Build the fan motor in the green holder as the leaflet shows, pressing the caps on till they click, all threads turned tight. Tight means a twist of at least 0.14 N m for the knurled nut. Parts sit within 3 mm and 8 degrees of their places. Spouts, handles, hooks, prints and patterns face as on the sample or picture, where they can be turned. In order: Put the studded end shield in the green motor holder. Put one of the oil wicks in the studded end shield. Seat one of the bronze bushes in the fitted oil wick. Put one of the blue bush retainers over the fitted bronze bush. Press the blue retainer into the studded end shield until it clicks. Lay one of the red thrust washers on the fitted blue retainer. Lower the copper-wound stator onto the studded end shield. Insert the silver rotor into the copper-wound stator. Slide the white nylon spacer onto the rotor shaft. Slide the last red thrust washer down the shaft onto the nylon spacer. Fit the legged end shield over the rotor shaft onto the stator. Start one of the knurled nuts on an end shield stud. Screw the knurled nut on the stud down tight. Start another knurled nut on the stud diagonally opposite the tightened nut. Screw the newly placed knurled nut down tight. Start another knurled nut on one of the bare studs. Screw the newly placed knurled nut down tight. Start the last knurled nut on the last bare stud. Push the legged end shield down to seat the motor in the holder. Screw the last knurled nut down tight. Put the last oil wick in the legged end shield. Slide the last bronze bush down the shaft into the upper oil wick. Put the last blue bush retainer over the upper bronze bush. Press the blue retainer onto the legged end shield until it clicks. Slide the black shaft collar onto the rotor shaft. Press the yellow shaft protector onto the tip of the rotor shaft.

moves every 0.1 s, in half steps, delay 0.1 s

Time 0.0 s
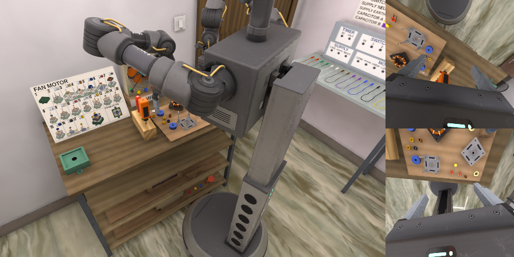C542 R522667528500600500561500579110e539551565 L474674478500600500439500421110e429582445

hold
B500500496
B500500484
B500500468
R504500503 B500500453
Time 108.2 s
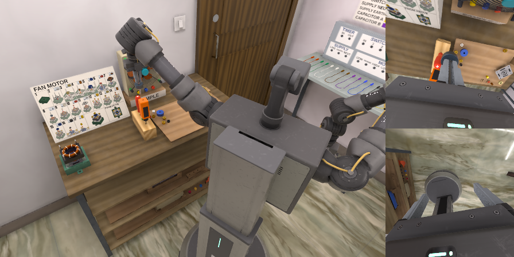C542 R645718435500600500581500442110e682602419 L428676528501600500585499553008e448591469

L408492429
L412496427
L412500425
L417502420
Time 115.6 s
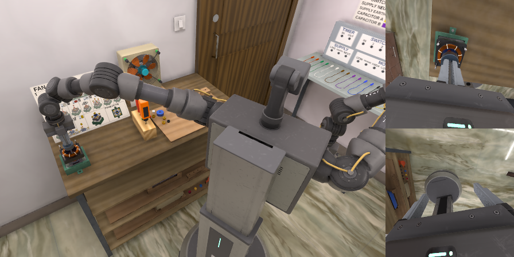C542 R645718435500600500581500442110e682602419 L363705445500600501585499553008e429617436

L502498499495498498500
L502500499
hold
L502500499
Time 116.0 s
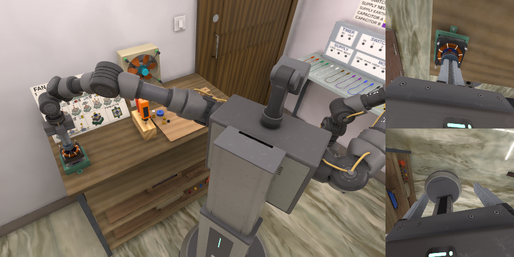C542 R645718435500600500581500442110e682602419 L363705445501600498584500554008e428617438

L502500499
L500502500
L500502500
L500502500
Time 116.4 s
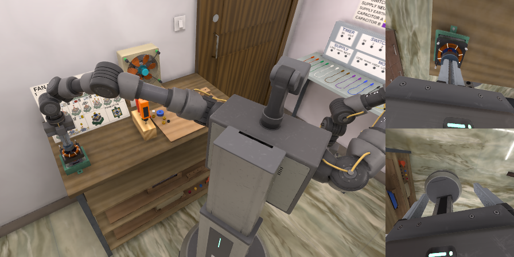C542 R645718435500600500581500442110e682602419 L363706445501600498584500554008e428618438

L502502499
L502502499
L502502499
L500502500
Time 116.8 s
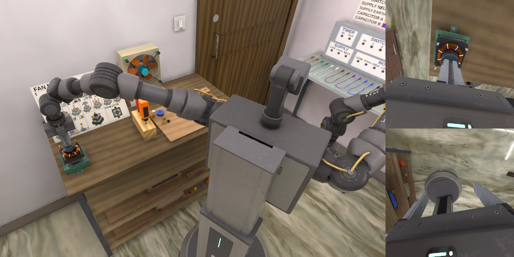C542 R645718435500600500581500442110e682602419 L363707445501600498584500554008e428618438

L500502500
L500502500
L502504499
L502506499
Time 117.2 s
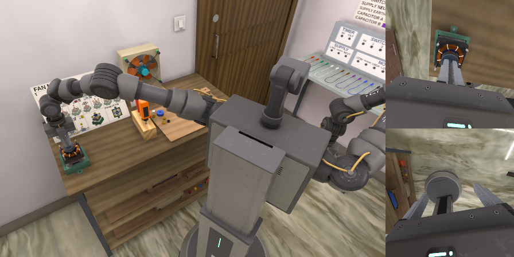C542 R645718435500600500581500442110e682602419 L363708445501600498584500554008e428619438

L502506499
L500508500
L500508500
L500510500
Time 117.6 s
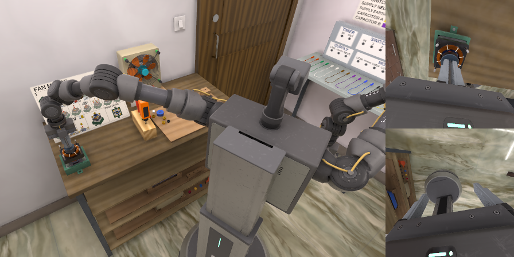C542 R645718435500600500581500442110e682602419 L363710445501600498584500554008e427620438

L502510499
L502510499
L502508499
L500508500
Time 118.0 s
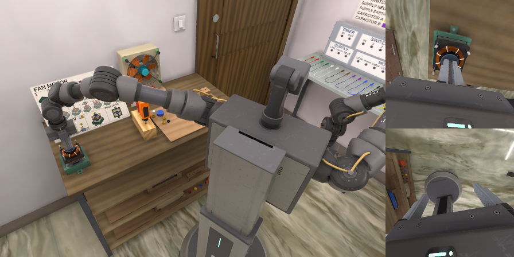C542 R645718435500600500581500442110e682602419 L363712445501600498584500554008e427621438

L500508500
L502510499
L502508499
L502508499
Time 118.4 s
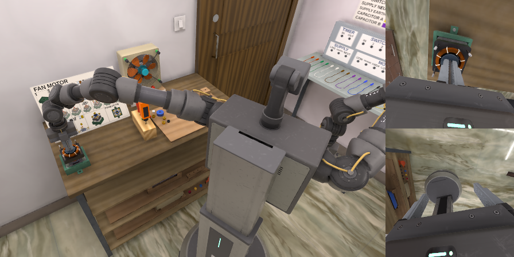C542 R645718435500600500581500442110e682602419 L363715445501600498584500554008e426623437

L500506500
L500506500
L500504500
L500504500
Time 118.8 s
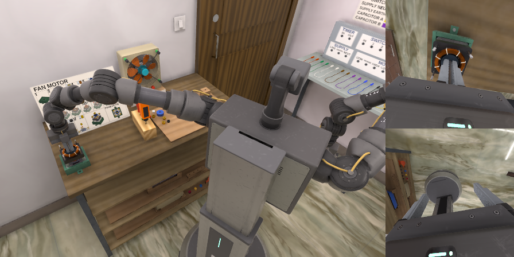C542 R645718435500600500581500442110e682602419 L363717445501600498584500554008e426624437

L502504499
hold
hold
L500500500503500501510
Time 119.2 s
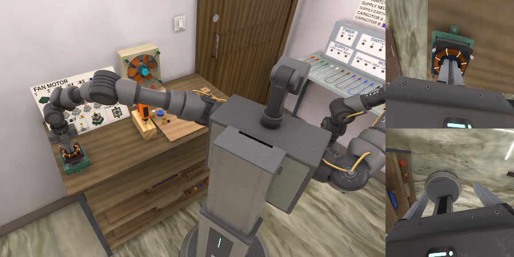C542 R645718435500600500581500442110e682602419 L363718445501600498584500554008e426625437

L501498502504500503508
L501490502
L500476500
L500454500
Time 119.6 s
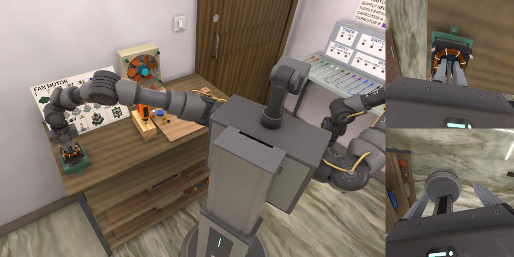C542 R645718435500600500581500442110e682602419 L363717445500600500584500554016e426624436

L500434500
L500424500
L503424501
L510438511
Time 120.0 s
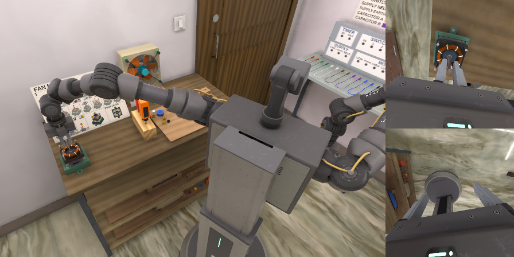C542 R645718435500600500581500442110e682602419 L363705445499600500584501554016e429616437

L521454525
L537468549
L548476568502498499500
L558484583e516468506
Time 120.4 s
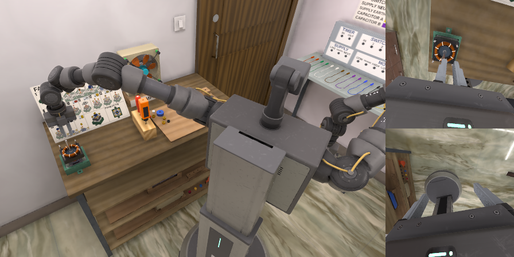C542 R645718435500600500581500442110e682602419 L369694452500600500584501554016e434605439

L561490588499498498517e513476509
L560496591499498498500e510480517
L559502594
L559504594502498499500
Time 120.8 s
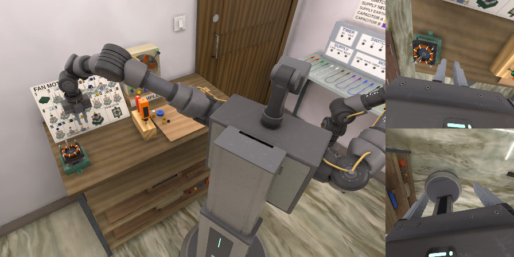C542 R645718435500600500581500442110e682602420 L380692468500600499584501555026e436602441

L560506593
L560508591502498499500
L560512591
L560514591500498500500
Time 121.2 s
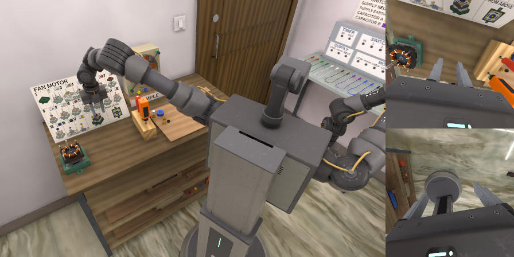C542 R645718435500600500581500442110e682602420 L393693490500600500583500556033e437600449

L560516591500498500500
L561516590
L565518589502498499500
L567520588
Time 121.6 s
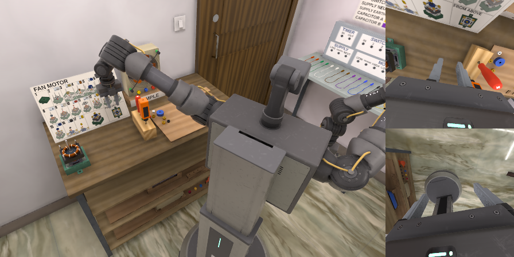C542 R645718435500600500581500442110e682602420 L406697509500600500582501557033e437602460

L567520583500498500500
L569522582499498498500
L571526579
L576530574502498499500
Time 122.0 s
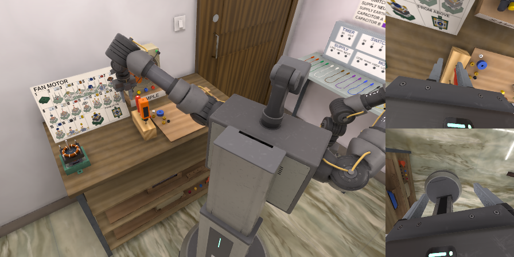C542 R645718435500600500581500442110e682602420 L418701524500600499581501558033e438605470

L580534568e502538555
L581542557500498500500
L579552544500498500500
L567560528
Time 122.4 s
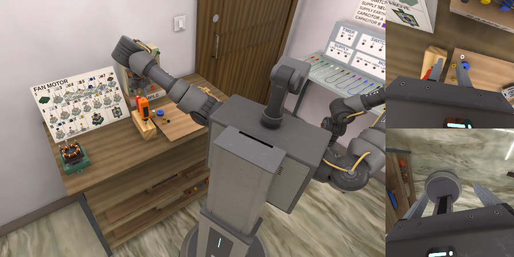C542 R645718435500600500581500442110e682602419 L435708538500600500581500559033e439612482

L552566515502498499500
L531562505
L517554498
L507538497
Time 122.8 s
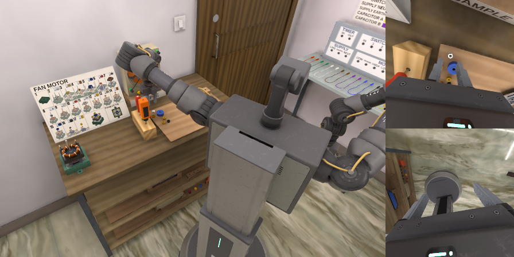C542 R645718435500600500581500442110e682602419 L446722543500600500580500560033e438623489

L504524498
L500510500
L500502500
hold
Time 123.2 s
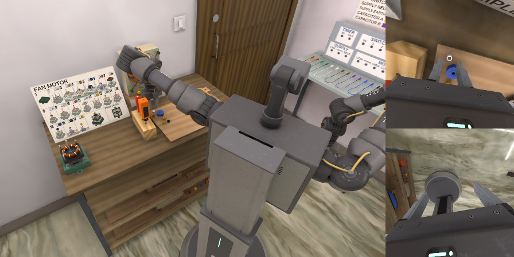C542 R645718435500600500581500442110e682602419 L447727542500600500580500560033e438624490

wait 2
L498510501
L497522499
L497530499
L498530501
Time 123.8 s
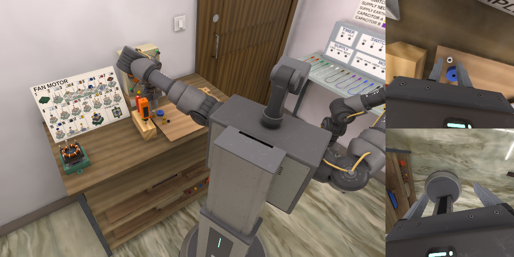C542 R645718435500600500581500442110e682602419 L446731542500600500580500560033e438627491

L500524500
L500516500
hold
L500502500
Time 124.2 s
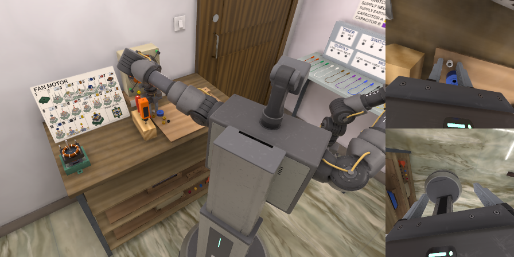C542 R645718435500600500581500442110e682602419 L446734542500600500580500560033e438629492

L500500500500500500476
hold
hold
hold
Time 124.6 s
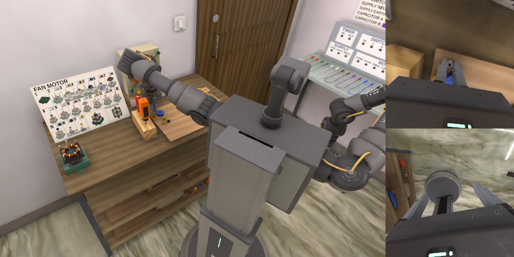C542 R645718435500600500581500442110e682602419 L446735542500600500580500560015e438629492

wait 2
L499488498
L499476498
L496454500
L488434499
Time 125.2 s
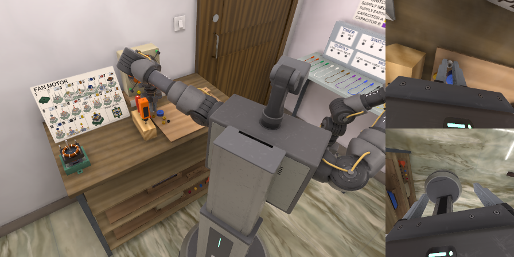C542 R645718435500600500581500442110e682602419 L446732542500600500580500560014e438627492

L477414498
L466408494500502500500
L455418486
L446434475500502500500
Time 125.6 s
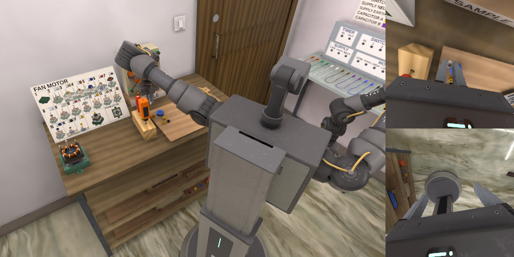C542 R645718435500600500581500442110e682602419 L441714542500600500580500560014e439615485

L433452459
L424466443500502500500
L422480431
L422488422498502501500
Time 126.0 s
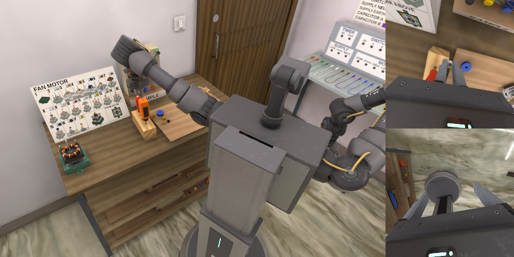C542 R645718435500600500581500442110e682602419 L426705532500600500581499559014e438608474

L425492418
L429492417500502500500e487490440
L430492416e487492437
L432492415501502502500e493492444
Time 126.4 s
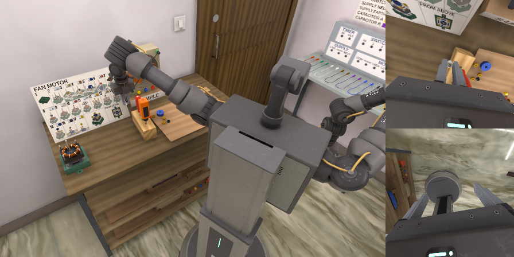C542 R645718435500600500581500442110e683602420 L411703516501600500582499558014e436605461

L433492412e497492448
L438490412498502501500e499492452
L437488411498502501500
L439488410500502500500
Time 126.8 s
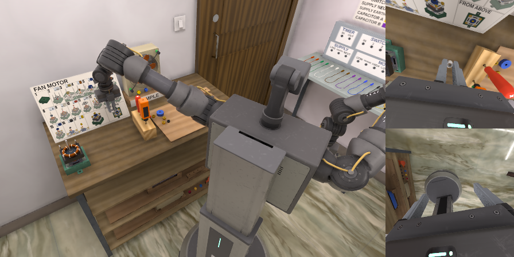C542 R645718435500600500581500442110e683602420 L397701497500600500583500556014e435604451

L439486410500502500500
L439484412
L440482409498502501500
L441482411
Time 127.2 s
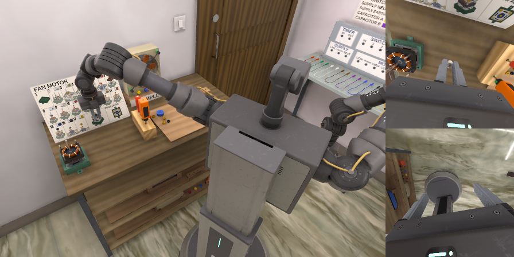C542 R645718435500600500581500442110e683602420 L384699478501600500583499556014e435603444

L443480410501502502500
L443478410501502502500
L447478413
L451482422498502501500
